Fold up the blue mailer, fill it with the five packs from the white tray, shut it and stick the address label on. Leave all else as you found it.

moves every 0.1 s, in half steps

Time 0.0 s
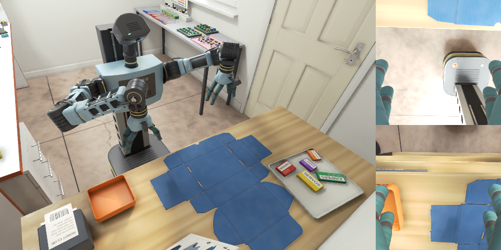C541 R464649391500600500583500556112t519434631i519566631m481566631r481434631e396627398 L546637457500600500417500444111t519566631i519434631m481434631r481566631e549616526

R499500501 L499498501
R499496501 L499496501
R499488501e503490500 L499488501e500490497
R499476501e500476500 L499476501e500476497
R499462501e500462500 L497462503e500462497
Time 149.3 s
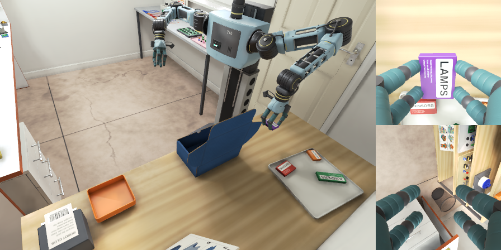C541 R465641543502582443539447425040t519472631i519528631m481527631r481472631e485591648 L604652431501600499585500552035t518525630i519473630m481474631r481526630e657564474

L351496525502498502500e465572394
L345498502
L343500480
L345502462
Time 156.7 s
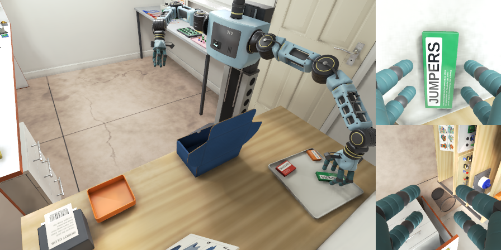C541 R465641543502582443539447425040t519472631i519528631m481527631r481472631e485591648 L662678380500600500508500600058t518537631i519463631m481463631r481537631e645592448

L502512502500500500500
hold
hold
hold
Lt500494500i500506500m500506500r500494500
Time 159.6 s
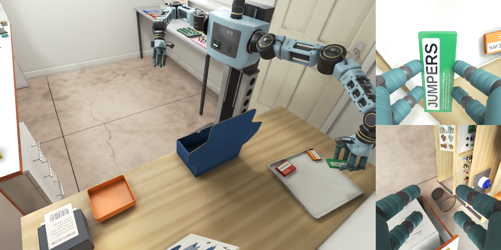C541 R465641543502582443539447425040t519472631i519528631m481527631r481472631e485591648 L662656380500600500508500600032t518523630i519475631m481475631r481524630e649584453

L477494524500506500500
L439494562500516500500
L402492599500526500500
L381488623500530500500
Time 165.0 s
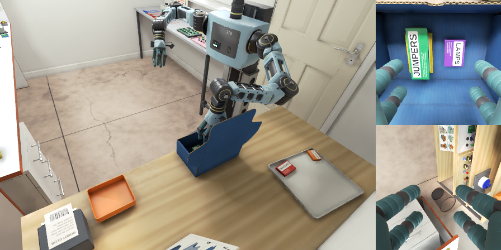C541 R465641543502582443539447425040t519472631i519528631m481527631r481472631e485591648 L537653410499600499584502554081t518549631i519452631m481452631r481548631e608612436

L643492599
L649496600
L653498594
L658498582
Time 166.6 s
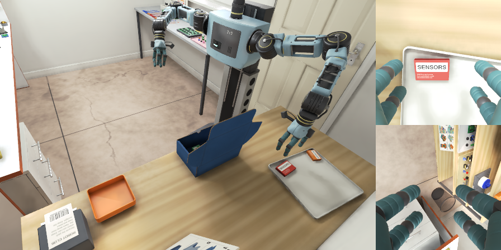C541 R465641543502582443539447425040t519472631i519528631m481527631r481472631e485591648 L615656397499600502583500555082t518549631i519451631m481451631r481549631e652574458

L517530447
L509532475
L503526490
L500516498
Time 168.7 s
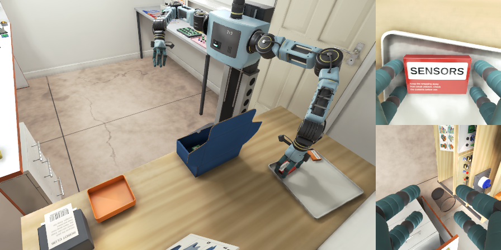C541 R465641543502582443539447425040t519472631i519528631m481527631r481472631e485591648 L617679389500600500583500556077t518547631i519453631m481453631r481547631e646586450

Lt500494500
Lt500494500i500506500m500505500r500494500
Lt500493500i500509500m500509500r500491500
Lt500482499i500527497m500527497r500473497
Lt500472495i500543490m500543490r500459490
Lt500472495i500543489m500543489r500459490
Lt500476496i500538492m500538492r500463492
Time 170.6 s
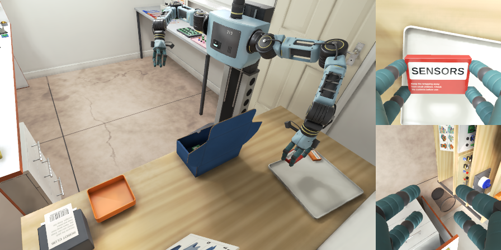C541 R465641543502582443539447425040t519472631i519528631m481527631r481472631e485591648 L618660389500600499583500556068t518542631i519457631m481457631r481542631e649578454

hold
Lt500483498i500527496m500526496r500475496
hold
Lt500484499i500526497m500526497r500475497
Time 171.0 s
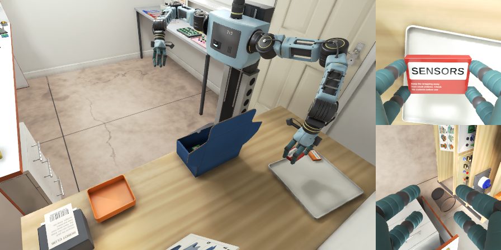C541 R465641543502582443539447425040t519472631i519528631m481527631r481472631e485591648 L618656389500600500583500556068t518542631i519457631m481457631r481542631e650578455

L491496531500510500500i500525497m500525497r500476497
L476490582500526500500t500485499
L463486631500538500500
L458482661500546500500t500484499i500526497m500526497
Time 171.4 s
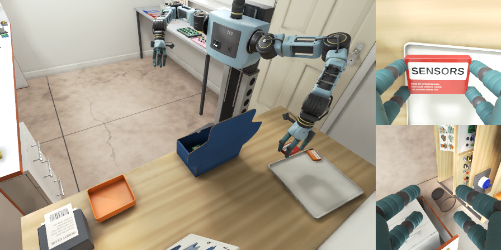C541 R465641542502582443539447425040t519472631i519528631m481527631r481472631e485591648 L614655399501600499589500546068t518542631i519457631m481457631r481542631e652572460

L451482666502550500500
L442484659504552502500
L426486637504556502500e512482537
L408488611504562500500
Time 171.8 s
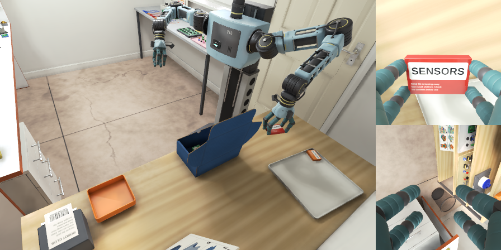C541 R465641543502582443539447425040t519472631i519528631m481527631r481472631e485591648 L606653422500600498598500522068t518542631i519457631m481457631r481542631e656563471

L386490577504570500500
L363492544504578500500
L346494513502582500500
L341498484502582502500
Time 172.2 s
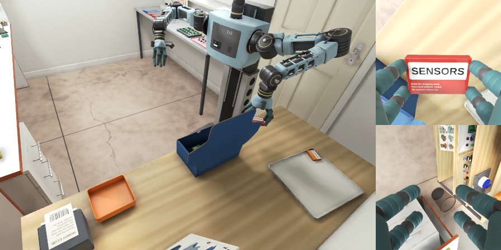C541 R465641543502582443539447425040t519472631i519528631m481527631r481472631e485591648 L583651435501600500597499475068t518542631i519457631m481457631r481542631e651573459

L343498458500580502500
L350502436500576502500
L359504419500572502500e356654429
L367508404500568502500
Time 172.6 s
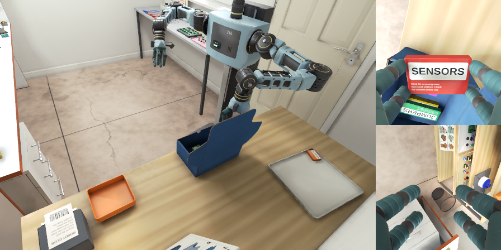C541 R465641543502582443539447425040t519472631i519528631m481527631r481472631e485591648 L558651425500600501576501435068t518542631i519457631m481457631r481542631e632601441

L388522412498558502500
L420546436496542502500
L455568463496526502500
L482582482
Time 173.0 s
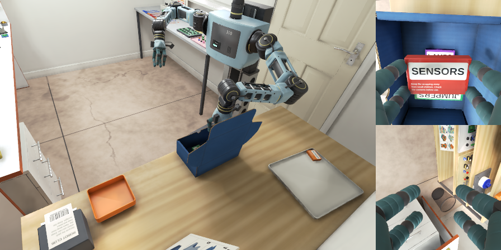C541 R465641543502582443539447425040t519472631i519528631m481527631r481472631e485591648 L542658413500600502555502417068t518542631i519457631m481457631r481542631e614612437

L497586494
L502582498
L504570498
L504556500
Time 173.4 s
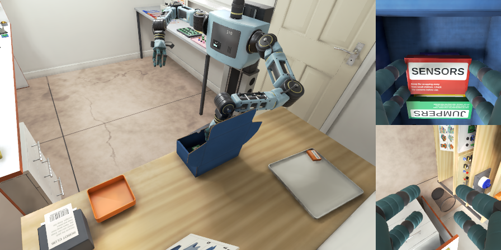C541 R465641543502582443539447425040t519472631i519528631m481527631r481472631e485591648 L541671412500600501553501415068t518542631i519457631m481457631r481542631e613616439

L504538500
L504520500498500500500
hold
hold
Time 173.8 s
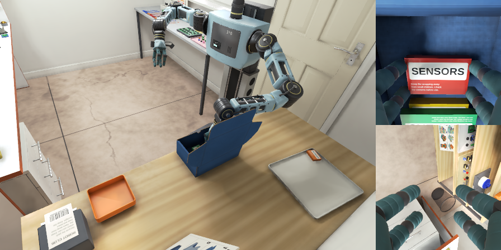C541 R465641543502582443539447425040t519472631i519528631m481527631r481472631e485591648 L541676412500600500553500415068t518542631i519457631m481457631r481542631e613618439

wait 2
Lt500488499i500520498m500520498r500481498
Lt500496500i500507500m500507500r500494500
Lt500501500i500499500m500499500r500501500
Lt500503500i500497500m500497500r500503500
L500500500t500505500i500495500m500495500r500505500
Lt500507500i500494500m500494500r500507500
Li500494500m500494500r500505500
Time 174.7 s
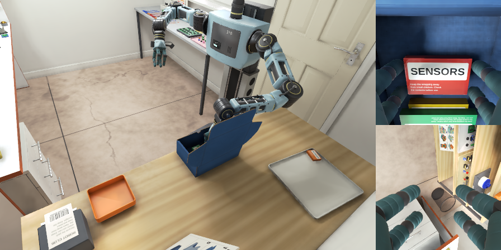C541 R465641543502582443539447425040t519472631i519528631m481527631r481472631e485591648 L541676412500600500553500415079t518547631i519452631m481452631r481547631e613618439

Lt500503500i500498500m500498500r500503500
L502498502
Lt500499500
L502490502i500501500m500501500
L502452500
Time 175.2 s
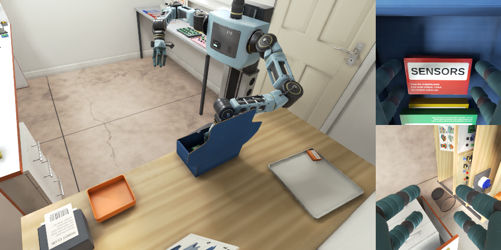C541 R465641543502582443539447425040t519472631i519528631m481527631r481472631e485591648 L541676412500600500553500415084t518550631i519450631m481450631r481550631e613618439

L504408502t500493500i500506500m500506500r500494500
L511384511500496500500t500488500i500512500m500512500r500488500
L526384523500490500500i500512500m500512500r500488500
L552408545500480500500t500494500i500505500m500505500r500495500
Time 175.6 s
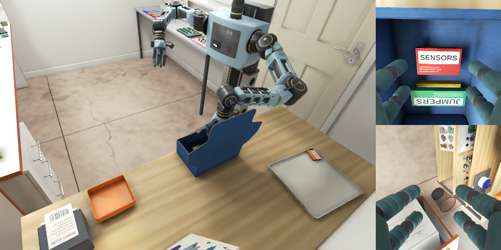C541 R465641543502582443539447425040t519472631i519528631m481527631r481472631e485591648 L543660413500600500555500417065t518540631i519458631m481458631r481541631e615613438

L576434566500470500500t500497500i500504500m500504500r500496500
L604460585502462498500t500495500i500506500m500507500r500493500
L623478593502456498500t500499500i500502500m500502500r500498500
L638490588504452498500i500501500
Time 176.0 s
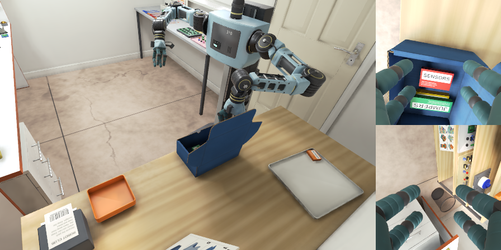C541 R465641543502582443539447425040t519472631i519528631m481527631r481472631e485591648 L558651425499600498571499429056t518536631i519463631m481464631r481536631e633601441

L649496575504450498500e621316597
L658500552504450498500
L666502531504450500500
L670504509504450500500
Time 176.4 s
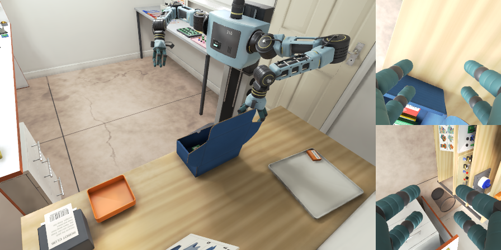C541 R465641543502582443539447425040t519472631i519528631m481527631r481472631e485591648 L583651435500600498587499451058t518537631i519463631m481463631r481537631e651571459

L672504491504450500500
L670506473502452500500
L665508456500456500500
L663508442500458498500
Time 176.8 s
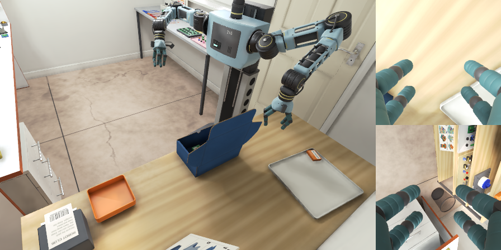C541 R465641543502582443539447425040t519472631i519528631m481527631r481472631e485591648 L611653431499600500597501477058t518537631i519463631m481463631r481537631e657559479

L660510432500460498500
L660510426500460498500
L656512425500460498500
L644514432500462496500
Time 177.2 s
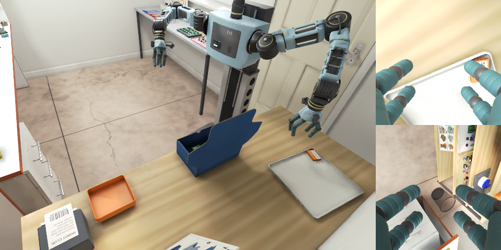C541 R465641543502582443539447425040t519472631i519528631m481527631r481472631e485591648 L638654419498600500600502500058t518537631i519463631m481463631r481537631e659561482

L627516440498468496500
L595522455498476496500
L563526470498484498500
L534530483
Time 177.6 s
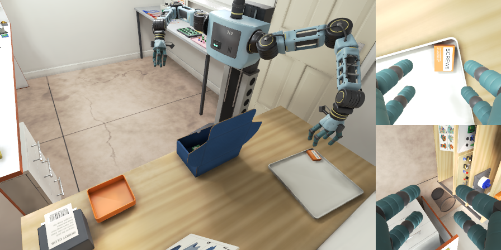C541 R465641543502582443539447425040t519472631i519528631m481527631r481472631e485591648 L655658411499600501599501516058t518537631i519463631m481463631r481537631e660566477

L515530493
L504522498
hold
hold
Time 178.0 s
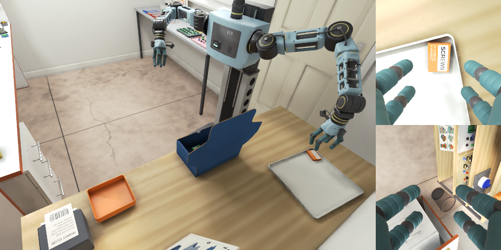C541 R465641543502582443539447425040t519472631i519528631m481527631r481472631e485591648 L657662410499600500598501517058t518537631i519463631m481463631r481537631e660568475

L500500502
hold
hold
L506520503500500504500t500488500i500512500m500512500r500488500
L512540503499500508500
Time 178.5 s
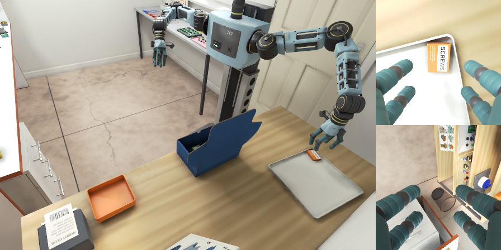C541 R465641543502582443539447425040t519472631i519528631m481527631r481472631e485591648 L657663410499600500598501517055t518536631i519464631m481464631r481536631e660568475

L514552501497500510500t500488500i500512500m500512500r500488500
L512552501497500508500t500488500i500513500m500512500r500488500
L508546503497500506500t500489501i500513500m500513500r500488500
L506540503t500498500i500505499m500505499r500495499
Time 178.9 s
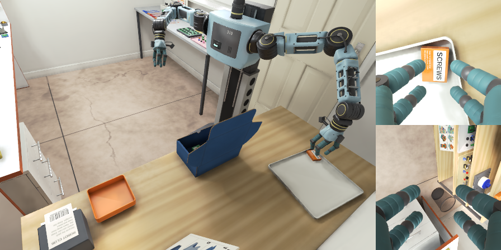C541 R465641543502582443539447425040t519472631i519528631m481527631r481472631e485591648 L659672410494600499598506517023t518519631i519479632m481479631r481521631e661573473

L502534502t500489496i500518493m500519493r500482493
L502530502t500496498i500506498m500505498r500495498
L500520502t500486495i500519493m500518493r500482493
L498510498t500501502i500496503m500496503r500503503
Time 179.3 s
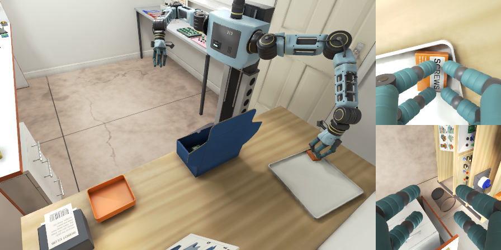C541 R465641543502582443539447425040t519472631i519528631m481527631r481472631e485591648 L660677410493600499598507517004t518512629i519491628m481491628r481510628e661576472

L491504491t500500501i500502500m500502500r500498500
L480502480t500501501i500501501m500502501r500499501
L473502471t500497499i500504499m500505499r500494498
L469504465t500496499i500505498m500506498r500493498
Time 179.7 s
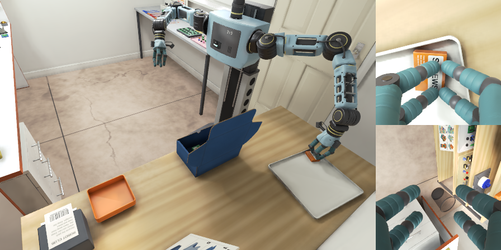C541 R465641543502582443539447425040t519472631i519528631m481527631r481472631e485591648 L657677408494600499598506517000t519510629i519495628m481494628r481508629e660577469

L469504465500500502500t500498500i500503499m500503499r500496499
L469502465t500500501i500499501m500500501r500498500
L467502465t500502501i500497501m500498501r500501500
L469502467t500503501i500496502m500497502r500502501
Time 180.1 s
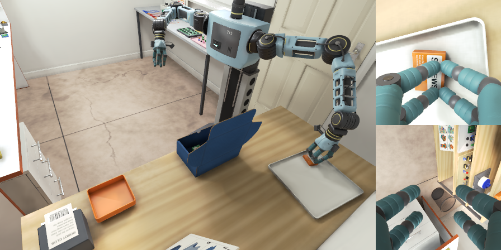C541 R465641543502582443539447425040t519472631i519528631m481527631r481472631e485591648 L652677402493600499598507517000t519509629i519494628m481494628r481508629e658579465

L478504476i500495502m500496502
L487500487t500502501m500495502r500503501
L494488495i500495501
L498474500t500502501i500496501m500495501r500503501
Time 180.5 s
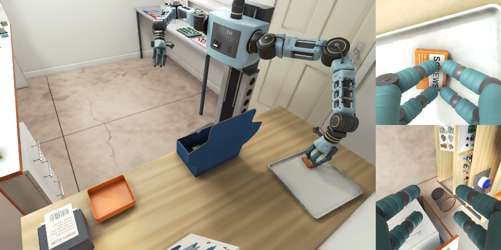C541 R465641543502582443539447425040t519472631i519528631m481527631r481472631e485591648 L650676399493600499598507517005t519512630i519491630m481491630r481510630e657580463

L501460506500500498500t500507501i500491501m500491501r500508501
L507454515501500494500t500517502i500482502m500482502r500518502
L510452525501500490500t500523501i500476501m500476501r500524501
L515456532501500488500t500519500i500480500m500480500r500520500
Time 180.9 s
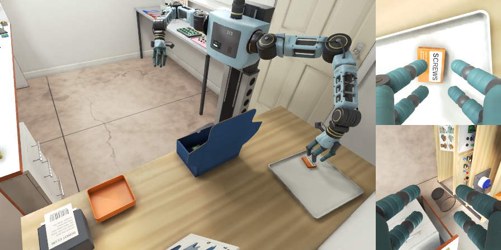C541 R465641543502582443539447425040t519472631i519528631m481527631r481472631e485591648 L650670400496600499598504517034t519526632i519476632m481476632r481524631e658576467

L512468525501500490500
hold
hold
hold
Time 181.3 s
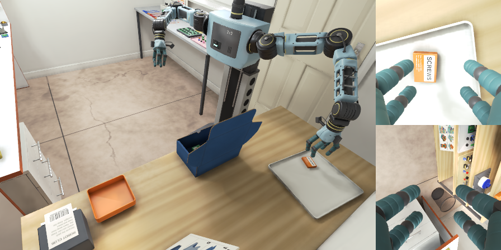C541 R465641543502582443539447425040t519472631i519528631m481527631r481472631e485591648 L652666403500600499598500517057t519537631i519464631m481464631r481536631e659573470

Lm500499500
hold
L490506495500502500500i500499500m500499500r500501500
L474520481500506500500
L468536475
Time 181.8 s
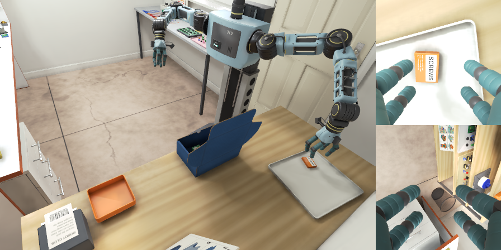C541 R465641543502582443539447425040t519472631i519528631m481527631r481472631e485591648 L650667402500600500599500516058t519537631i519463631m481463631r481537631e659574468

L474548479500506500500
L485554488
L494552497
L498540502
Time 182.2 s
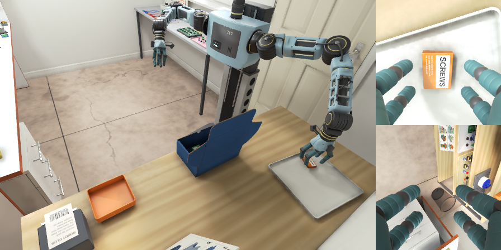C541 R465641543502582443539447425040t519472631i519528631m481527631r481472631e485591648 L647676399500600500599500514058t519537631i519463631m481463631r481537631e656579463

hold
hold
hold
hold
